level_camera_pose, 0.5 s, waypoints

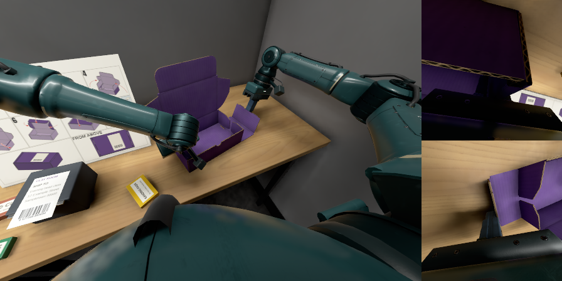R 152 356 477, -27 95 -18, -77 -33 -55, 0. L -124 377 314, -32 82 48, -83 0 -56, 16. Base. Head -16 48. Camera 400, 0 74 68, 100 0 0
R538589369473595482423467445000 L469594328468582548417500444016 B500500500 E500500

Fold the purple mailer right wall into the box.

R536597368498600499419498442000 L469597329467581549417500445015 B499500500
